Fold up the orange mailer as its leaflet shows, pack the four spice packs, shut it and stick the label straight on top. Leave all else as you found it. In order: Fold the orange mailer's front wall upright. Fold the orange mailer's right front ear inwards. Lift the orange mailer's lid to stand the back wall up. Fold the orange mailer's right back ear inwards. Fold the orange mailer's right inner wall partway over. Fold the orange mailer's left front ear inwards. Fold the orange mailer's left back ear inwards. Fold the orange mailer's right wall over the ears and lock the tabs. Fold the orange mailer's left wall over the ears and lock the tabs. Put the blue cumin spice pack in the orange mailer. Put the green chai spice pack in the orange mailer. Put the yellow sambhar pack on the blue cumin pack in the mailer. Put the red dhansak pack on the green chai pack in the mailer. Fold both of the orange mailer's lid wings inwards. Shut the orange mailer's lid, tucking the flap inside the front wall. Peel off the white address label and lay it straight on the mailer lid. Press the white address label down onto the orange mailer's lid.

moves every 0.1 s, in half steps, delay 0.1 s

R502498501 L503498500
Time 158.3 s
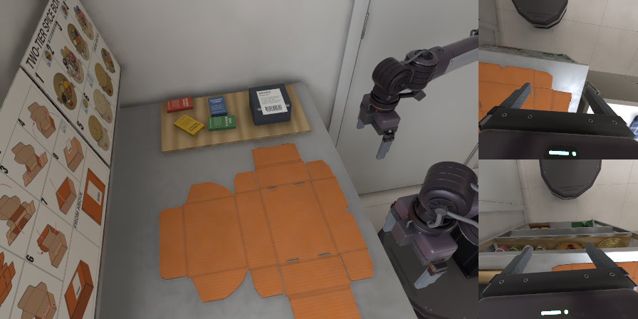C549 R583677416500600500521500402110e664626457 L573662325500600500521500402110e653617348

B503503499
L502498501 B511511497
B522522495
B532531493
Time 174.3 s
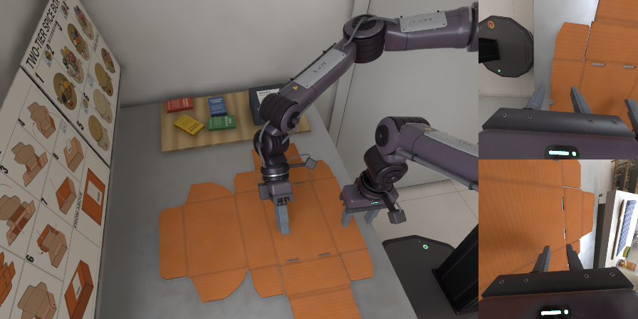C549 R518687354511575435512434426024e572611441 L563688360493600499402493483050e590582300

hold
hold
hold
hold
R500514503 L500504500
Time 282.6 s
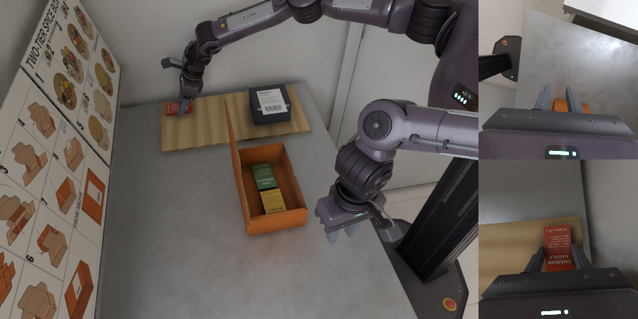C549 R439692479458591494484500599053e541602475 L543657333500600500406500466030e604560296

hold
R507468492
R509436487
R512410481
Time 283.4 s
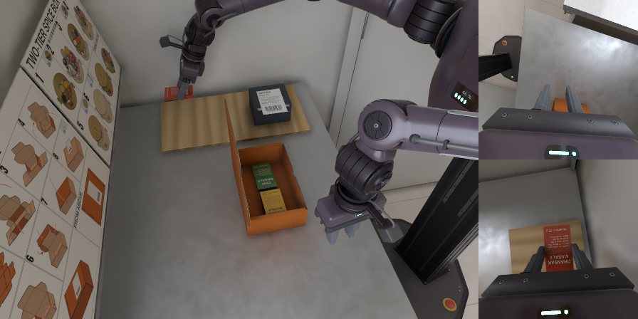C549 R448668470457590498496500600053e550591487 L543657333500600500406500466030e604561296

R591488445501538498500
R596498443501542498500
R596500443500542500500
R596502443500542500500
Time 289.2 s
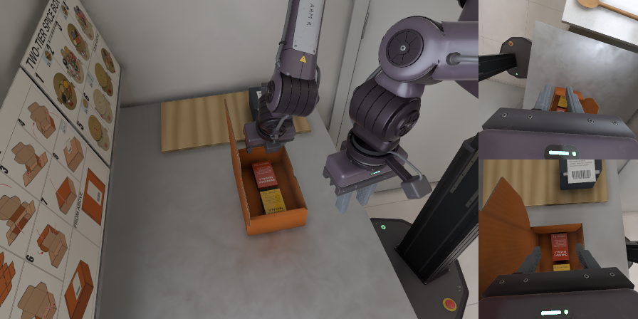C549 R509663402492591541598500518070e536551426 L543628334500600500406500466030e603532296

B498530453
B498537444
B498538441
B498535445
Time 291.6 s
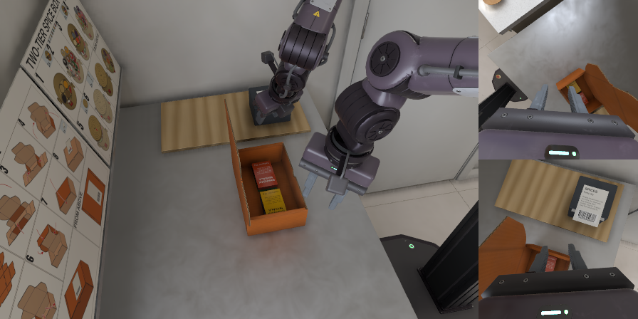C549 R508656426472590532576501565040e564554458 L529634340481598505421481558040e589532286

R466476521500422503500e551530593 L469516496500568521500e496536465
R473476516500424503500e555522580 L467516498500566521500e497530473
R479476511500424503500e554520569 L467516498497566521500e497532473
R482478511500422500500 L469514496497568521500e497540470
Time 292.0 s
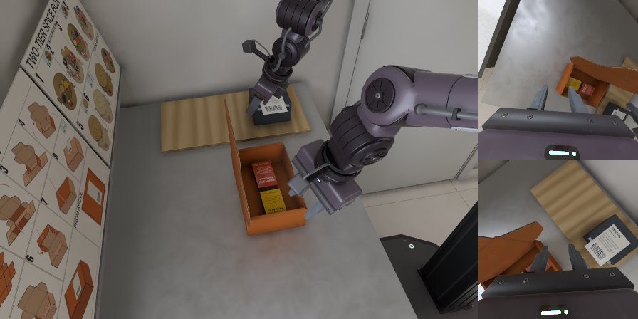C549 R501652430457590511527502596040e576559477 L521637340471594517463473589040e589538279

R484478510499422502500e544516544 L469514499500568521500e497540473
R485478508499422502500e536518535 L469516499500568521500e496542478
R486482507500422503500e520508517 L472516499497568521500e493542483
R485482502500422503500 L472516499497568521500e492544488
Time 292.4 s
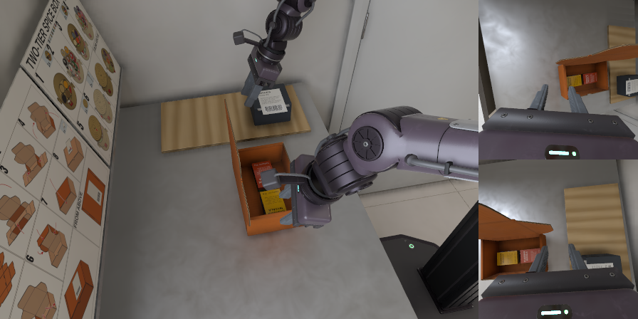C549 R496647433458589484469502595040e585562485 L513641340469590532517472595040e589547274

R482486500499422502500 L472516499500568521500e489534501
R480490496499424502500 L473516497500568521500e485534508
R477494490499424502500 L473514497499568523500e480532517
R475498486500422500500e429496429 L474516496497568521500e475530529
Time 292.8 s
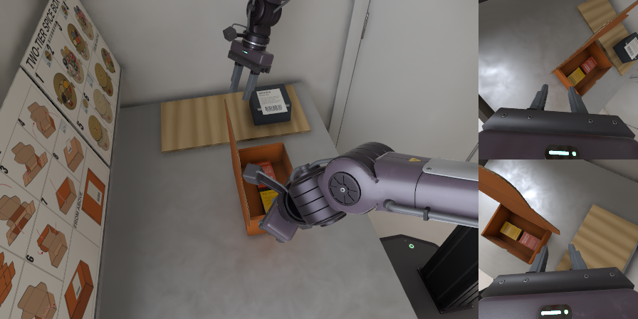C549 R492645433473589463421502562040e579559480 L507645340475585546565480573040e586554274

R475502486500424500500e418504409 L476516497498568520500e473528540
R478502486498428499500e415510388 L477514499498564520500e472532544
R481498488497440500500 L481510497498552517500e474528541
R488496489499456502500 L490508496499538513500e480524538
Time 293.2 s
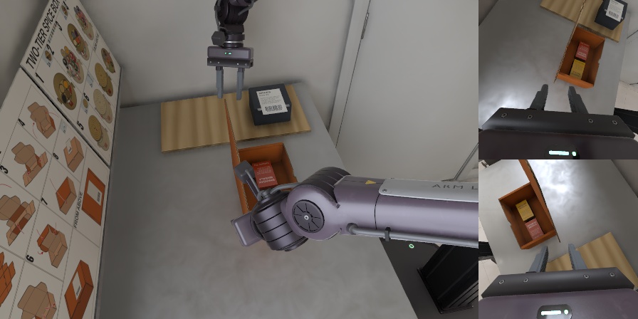C549 R485646430498588453401503510040e563561459 L500649340487583554594494533040e581559282

R497494495500476503500 L498502499499520507500
R504494498502492501500 L503496500500506503500
hold
hold
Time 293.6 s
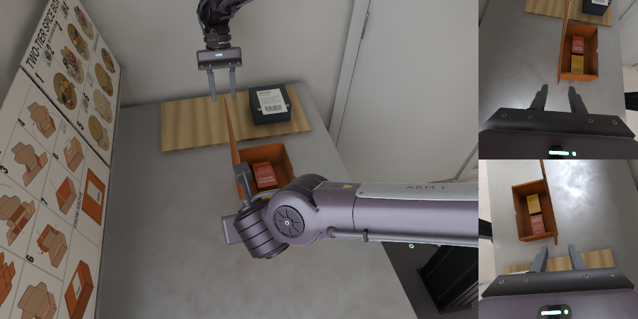C549 R483646430505588453400502494040e560561453 L499650339491583555598498520040e580560284

L503500497
R503500497500500500500
R505506494500500500486 L503506503500500500486
R508518488500498500500 L502518513
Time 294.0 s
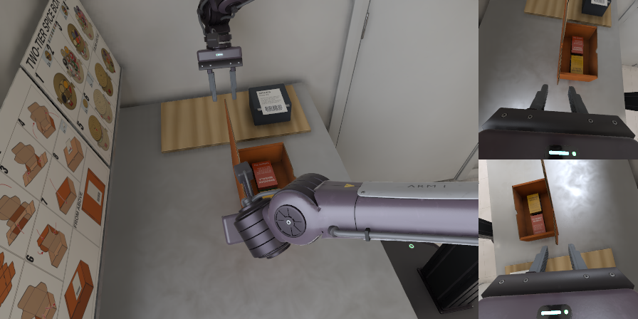C549 R483646430505588454400502494040e560561453 L499650339491583555598498520040e580560284

R509532484500496500500 L499530523501502498500
R509540478500494497500 L496540529
R509542478500494497500 L497538527500502500500
R507534483500496500500 L499532523500502500500
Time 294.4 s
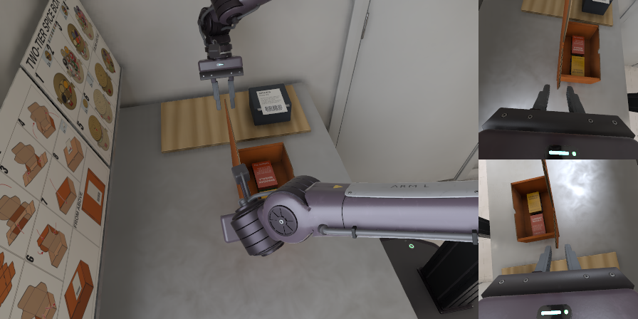C549 R484654426508588454401504491026e558567449 L498657345492583556598496519026e576567291

R508520488500498500500 L501520514
L506506505500500500500
L504496498500500500500
R507496498502500501474 L505496497500500500474
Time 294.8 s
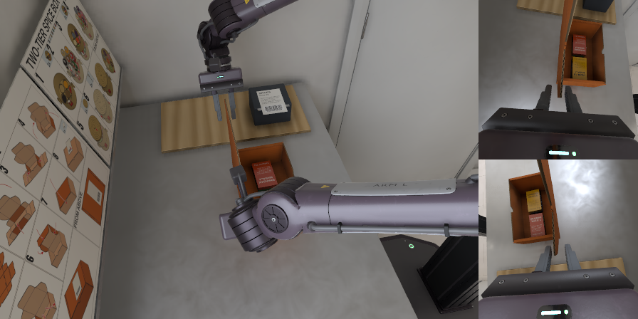C549 R484658424509588454401504489026e558569448 L497661348493583556598496518026e576569293

hold
R504498498500500500500
L501498498
R507498498
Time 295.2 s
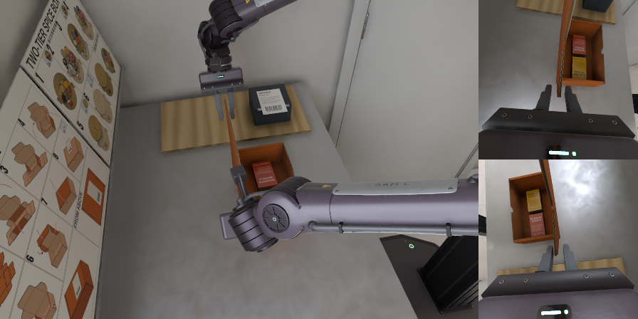C549 R484658424509588454401504489012e558569448 L497661348493583556598496518024e576569293

hold
hold
hold
hold
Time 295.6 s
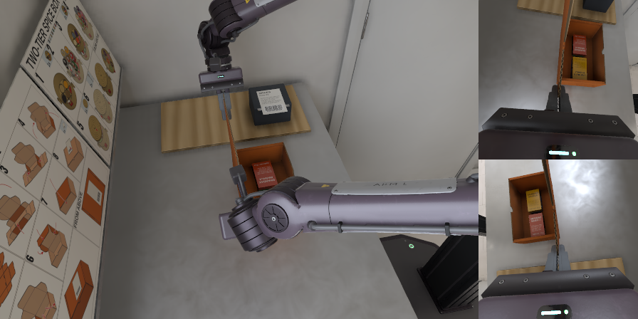C549 R484658424509588454401504489002e558569448 L497661348493583556598496518002e576569293

hold
R510498495 L507498498
L508498497
hold
R508498497
hold
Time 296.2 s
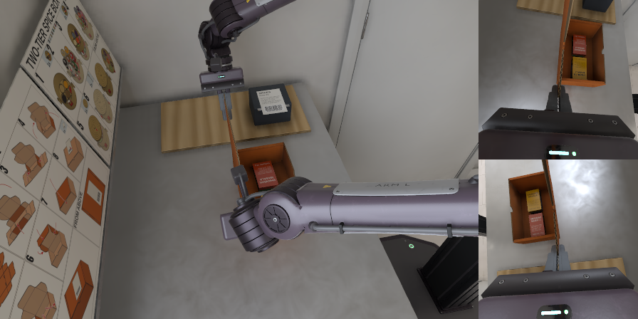C549 R485658424509588454401504489002e558568449 L498661347493583556598496518002e576569293

hold
R511498496500510500500 L507500501500490500500
R518500497500522503500 L513500503499476502500
R525500496499534504500 L522500506499462504500
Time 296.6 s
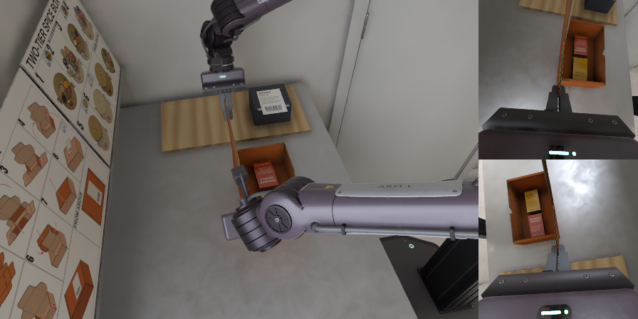C549 R486658424506589454400504495002e559568451 L498661348490583555597496523002e576569292

R529500494499544504500 L526500510499454504500
R529500491497548503500 L526500512500452503500
R525500490497548503500 L523500513502450501500
R523498489497550500500 L521500516500450500500
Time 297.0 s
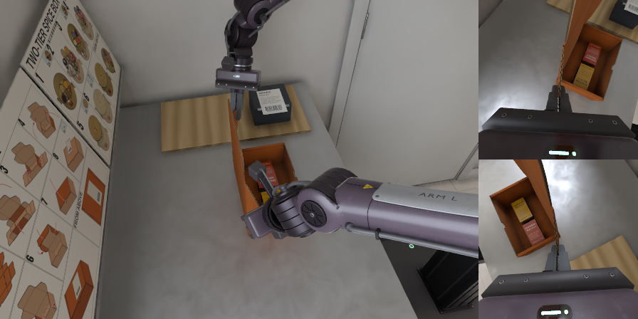C549 R492658423485589456405499532002e572568473 L503661350467583545581501559002e582567278

R523498486497550500500 L520500517500450500500
R522500484497548503500 L518500519502450501500
R523500483496548505500 L518500519502450501500
R525502484495548506500 L518502522502452504500
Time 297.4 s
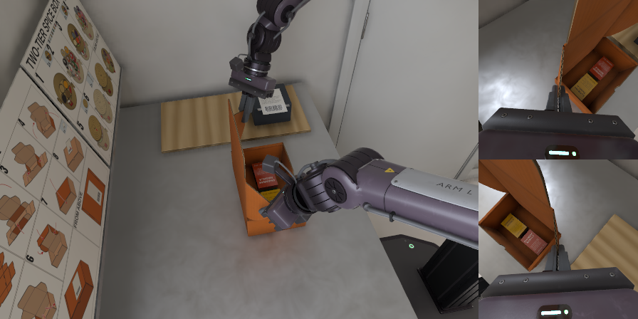C549 R496658421468588465424499565002e580570482 L507661353451582529552501585002e582569279

R526506483492548512500 L520506523502452510500
R526506483492546515500 L520508523502452515500
R526506483491546516500 L519508524502454515500
R522506482490546515500 L516508525504454514500
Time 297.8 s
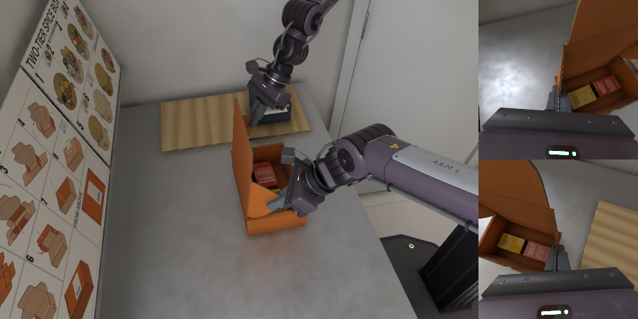C549 R501659418451583475449496586002e584573485 L510662357437577510521504598002e579573284

R517506480488546514500 L511510523507452514500
R516508479488544514500 L510510522508452515500
R516508479488542516500 L510510522508456518500
R516512485489528522500 L512514516506470524500
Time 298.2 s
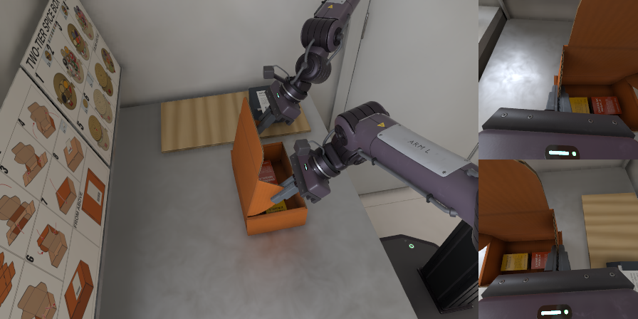C549 R504661414434574491487501599002e584578484 L512664363427567486481500598002e576589301

R518518492492510527500e509516505 L516518509502486528500
R521520497494502532500e507518501 L519520506498494530500
R521522500495500530500 L519522503496498531500
R516522500496498531500 L516524500495502533500
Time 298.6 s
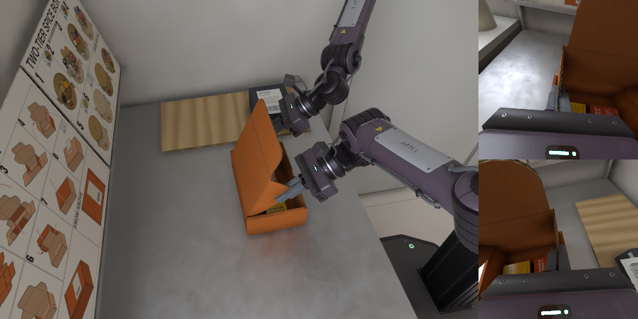C549 R508666414418557491493505600002e585582485 L515668364415549479474496597002e577593308

R513522501499496531500e484548475 L511526499494504532500
R510522501499496528500e490556475 L510524498493504529500
R511520499499496526500e496558475 L510522498496502526500
R508512499500498516500e499538483 L510516498497502519500
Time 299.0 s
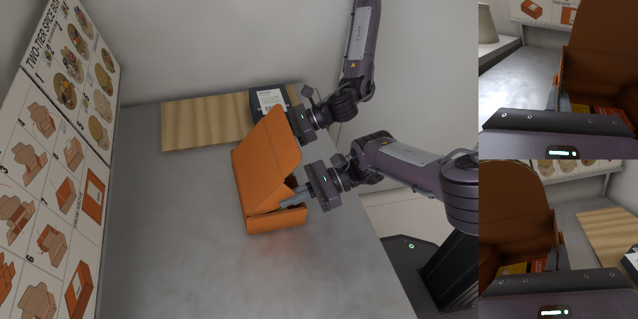C549 R510671415408536488489505599002e583594479 L516673365406527480478496597002e577595316

R507502498e501512496
R503496497501500498500
hold
hold
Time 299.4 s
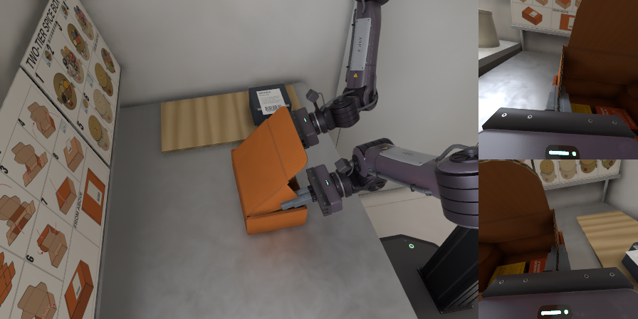C549 R511671415407534488489505599002e583596478 L517673364405524480478496598002e577596317

hold
hold
R500498497
R498498499
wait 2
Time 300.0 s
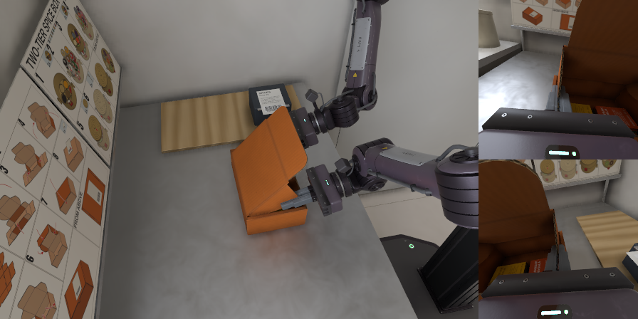C549 R510671415407534487488505599002e583596478 L517673364405524480478496598002e578596317

R501500498501500498520
hold
hold
hold
hold
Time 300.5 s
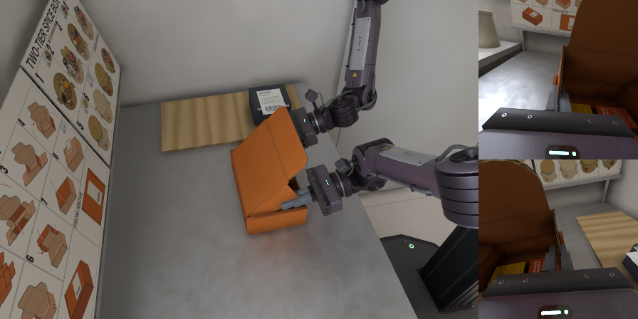C549 R510672415407534487488505599016e583596478 L517674364405524480478496598002e578596318

hold
R506496500
R523486501e520498517
R540476509500498494532e535488533
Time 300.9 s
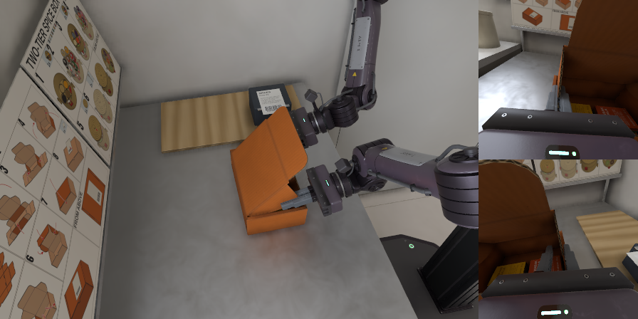C549 R510671415407534487488505599022e583595479 L517674364405523480478496598002e578596318

R541466520499500483500
R529456525497504470500
R520454526495506463500
R511460523495506466500
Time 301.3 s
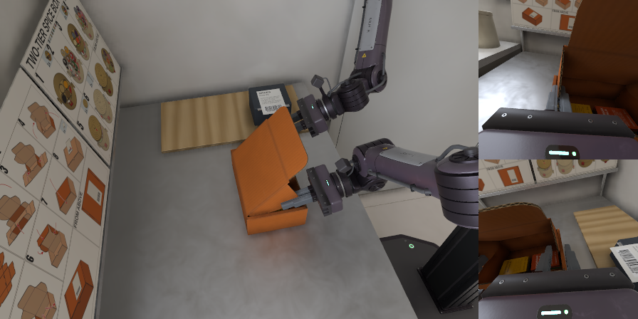C549 R517664419412546488490507599032e593587489 L517674365405523480478496598002e578596318

R507466522495506469500 L503500497500502497500
R506468521497508468500 L501500496498502496500
R506468521497508468500 L501500496497502497500
R500464518491512465500 L502500494497502497500
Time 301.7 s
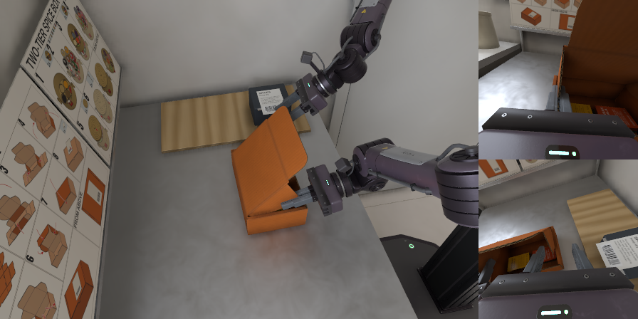C549 R519656424425565490497513599054e603576495 L517673364405524481479497598002e577596317

R492458515485520460500 L501500496495502496500
R488454511479526457500 L501500496495502496500
R482450500472534456500
R472450486463542457500
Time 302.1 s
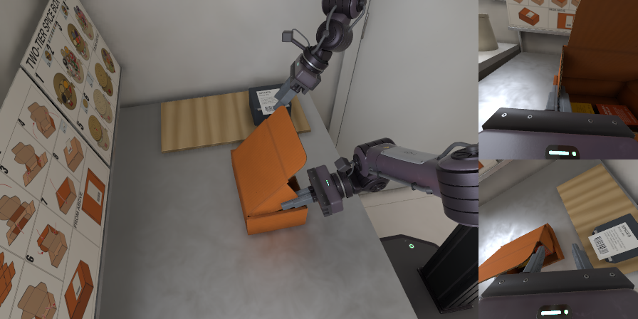C549 R518648428444582490515522596054e600573494 L517673364405525482482501598002e577595317

R466448475459546459500
R467450468458546460500e446484468
R473458452458546460500e445488465
R482468433458546460500e445498462
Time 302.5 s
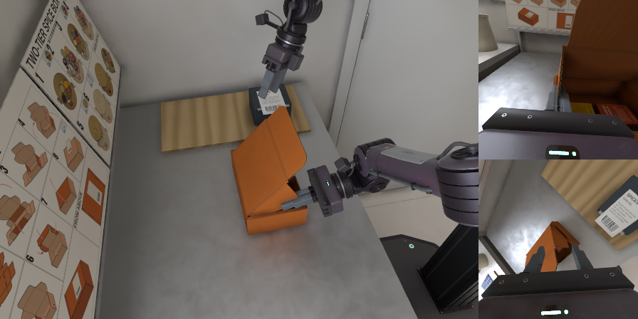C549 R510636423470592476559538571054e586569486 L517673364405525482482501598002e577594317

R491482410461542463500e451504459
R499496395464538468500
R504502389467536471500
R507504392470534471500
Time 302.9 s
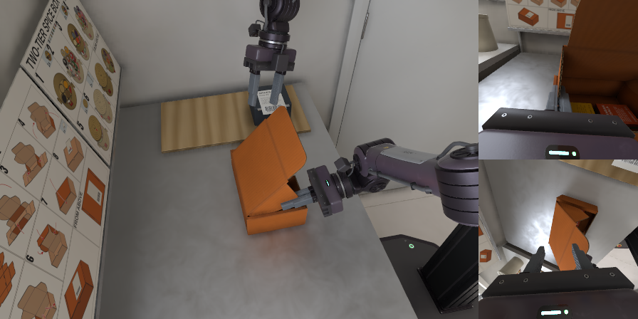C549 R508633402484588456587534537054e576572478 L517673364405525482482501598002e577594317

R510512416477524480500
R513518442489512491500
R512512471
hold
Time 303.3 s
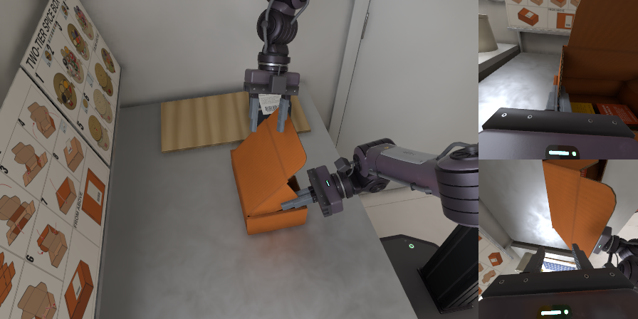C549 R509636387488584447595526519054e573575474 L517673364405525482482501598002e577594317

R503500500499500502500
hold
hold
R516510500
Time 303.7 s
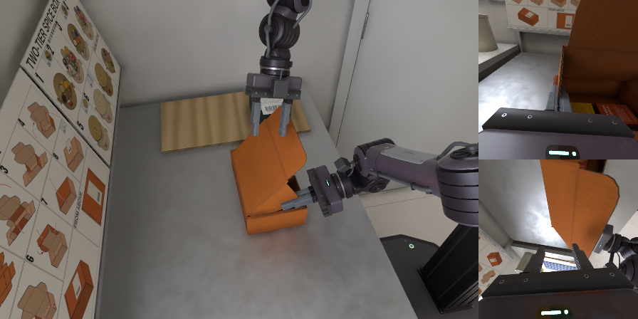C549 R510637386488583446595526519054e573576474 L517673364405525482482501598002e577594317

R528522501
R531532504
R526536504
R519542503
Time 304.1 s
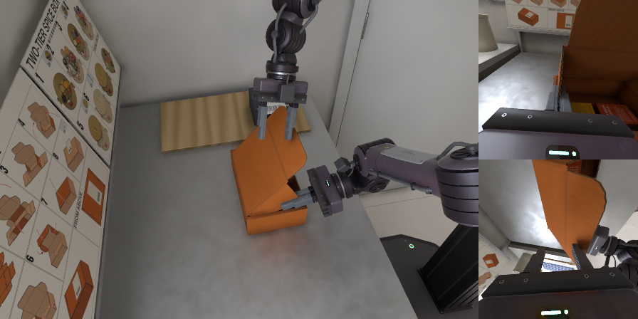C549 R515642387488583446595526519054e576578477 L517673364405525482482501598002e577594317

R510550501
R496554499
R486550495
R480542493500500506500
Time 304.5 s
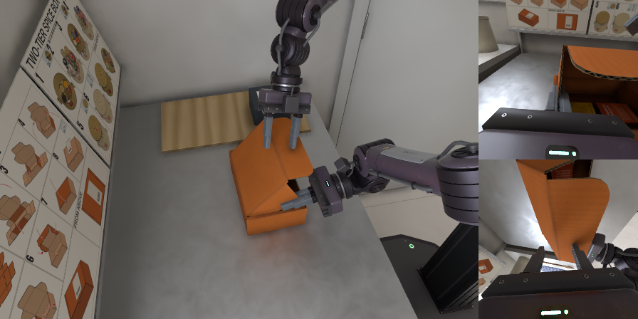C549 R516651387488583446595525519054e576582476 L517673364405524481481502598002e577595317

R477534493501500508469
R484522494498500511500
R493512496498502514500e508504507 L504500498503502497500
R497504497498502511500e505496507
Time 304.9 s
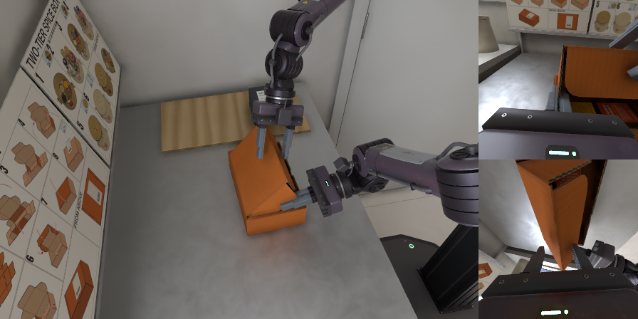C549 R512657386484582445593531519045e576584476 L516673364405525481481502598002e577595317

hold
hold
hold
hold
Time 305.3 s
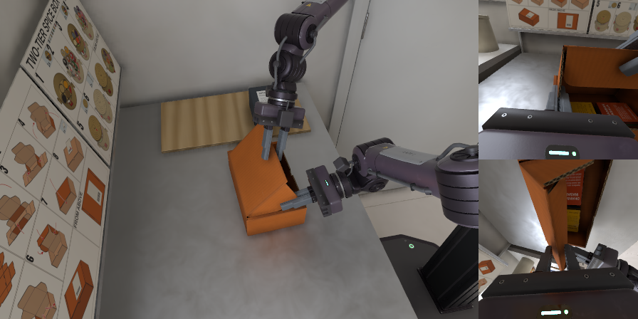C549 R512657386481581445592534518024e576583477 L516673364405525481481502598002e577595317

hold
L501498498500500500500
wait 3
L504498498502500501518
hold
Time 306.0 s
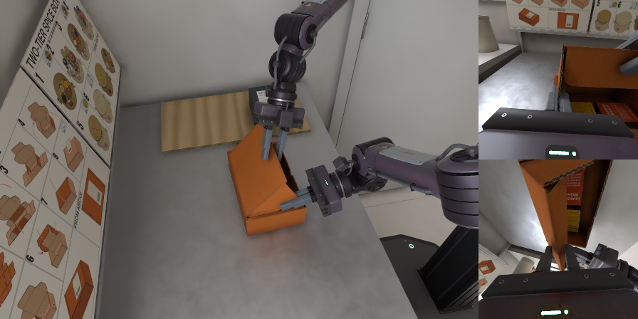C549 R512657386481581445592534518024e576583477 L516673364405526481481502598002e577595317

hold
hold
hold
L501498498
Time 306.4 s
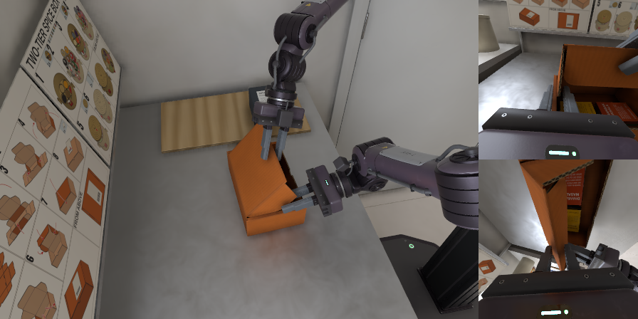C549 R512657386481581445592534518024e576583477 L517673364405525481480502598020e577595317

L511496499500502500500
L536492505501502498500
L557486502504502495500
L563478492508506488500
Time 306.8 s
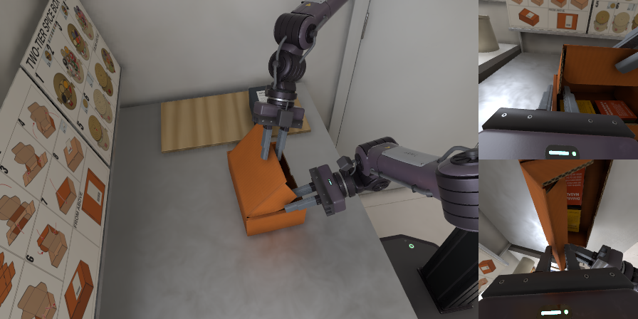C549 R512657386481581445592534518024e576583477 L520673364405526482482502598020e577596315

R506504500502500504500 L551472475511512478500
R511510499499500513500 L533470460518516468500
R517520502496500520500 L521470452520518462500
R521528503493500529500 L517470451517520462500
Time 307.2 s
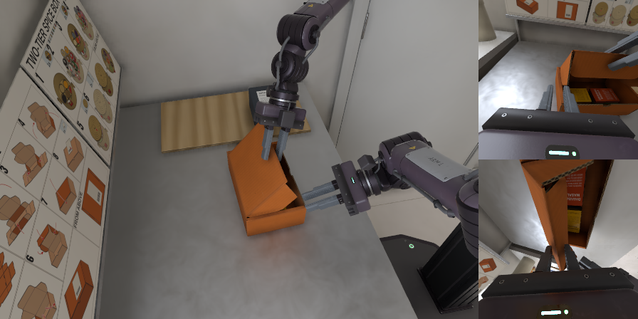C549 R512658386477580445591538518024e578584478 L531667360410542493490495599020e576588300

R524532503494500534500 L509474457512526465500e510328474
R524534503492500536500 L492478466503536473500e524360476
R521536503492500536500 L479480479495544482500e530410465
R518536500495500536500 L469482486491546489500e529458449
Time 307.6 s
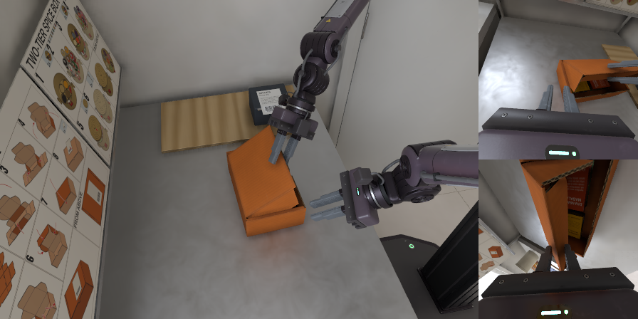C549 R517665387457567440576563515024e589588486 L531662351425564517511488599020e580551290

R516532500495500533529 L465484491488548492500e527488442
R513526501496500526500 L464486490490548494500e524496452
R514522502498500514500 L466486494490548494492e518498468
R516512503500500497500 L466488502488548495500e510510477
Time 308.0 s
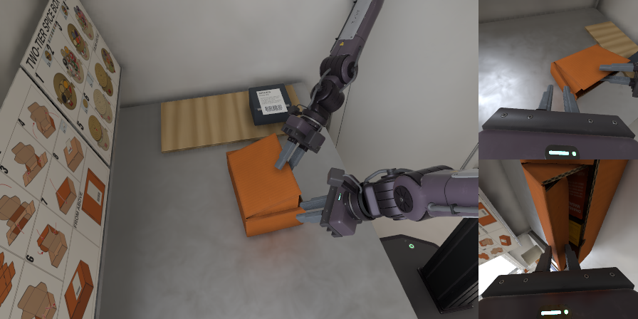C549 R520671388443554438561578513039e592593486 L524659349439571536545494589020e585548279

R519508503503500481500 L461492514488546495500e499522489
R524512503506500468500 L455500527487546494500e484530512
R519510503507500461500 L455504535488544495500e475536529
R514506502510498458500 L464504535491534495500e476536530
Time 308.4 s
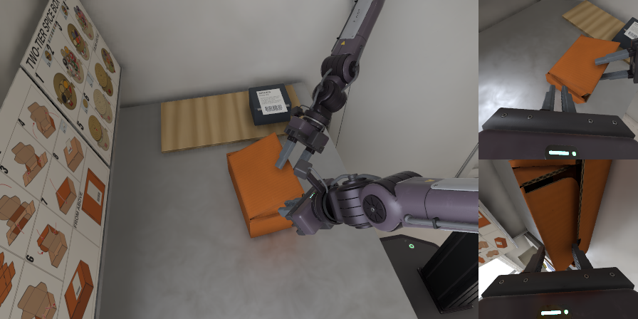C549 R523672388452563439572568514053e590590486 L514658353457577547574499568012e582554281

R511502502510498458500 L476502524494522498500e483524525
R510498501509500457500 L491498511497510500500e490510518
R507496498509500457500 Le495504509
R507500498509500460500 L504498498500500500500
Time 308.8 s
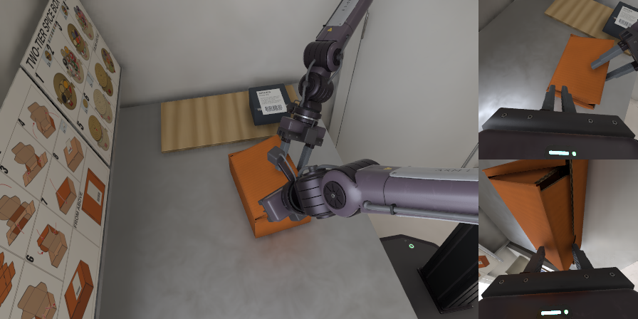C549 R524673389475578443589541518054e583588482 L509658358466580550583500556012e580556284

R507508498509500460500
R504516498509500460500
R501516498508500464500
R501514498505500473500
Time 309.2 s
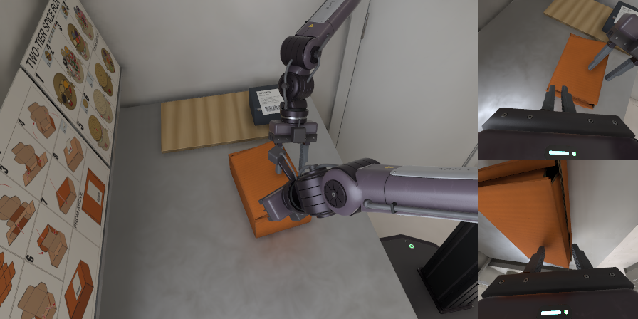C549 R525675389500586449597512519053e574589473 L509658358466580550583500556012e580556284

R503512497505500483500 L503498497
R503514497502500491500
R503512497
hold
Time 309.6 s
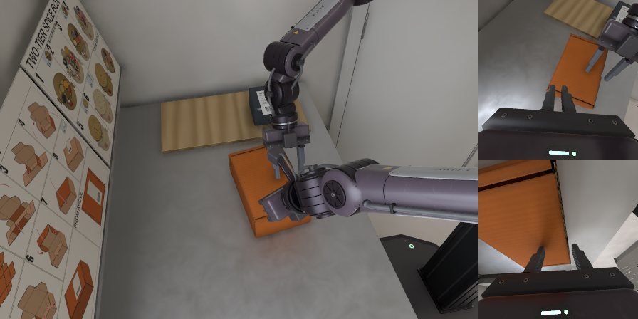C549 R524677389510586450598500519053e571590469 L509659358466580550582500557012e580556284

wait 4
L501500498
hold
L501498498
hold
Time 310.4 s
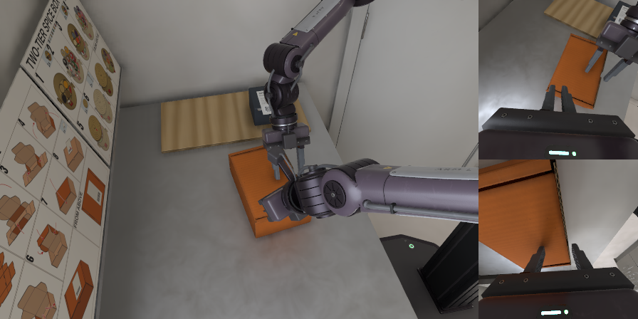C549 R524678389509586450598500519053e571590469 L509659358466580550582500557012e580557284

hold
R507476504
R511450515503502500497
R505436537507518501500
R499438555511534502500
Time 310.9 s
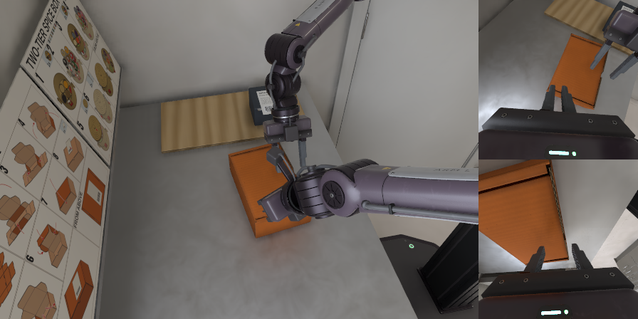C549 R525669393506588452599500513054e575586474 L509659358466580550582500557012e580556284

R494456567516548500500e531470541
R487476569518556500500
R483486571520558499500
R485490572520558499500
